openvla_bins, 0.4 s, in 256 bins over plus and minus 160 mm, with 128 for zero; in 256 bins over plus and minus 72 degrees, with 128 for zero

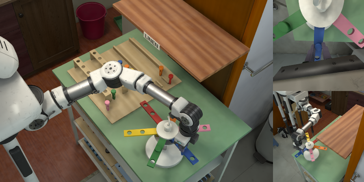R 195 226 1396, 0 63 78, 61 -61 50, 23. Camera 1411, 1 -63 -77

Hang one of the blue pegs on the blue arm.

128 128 128 128 128 128 89
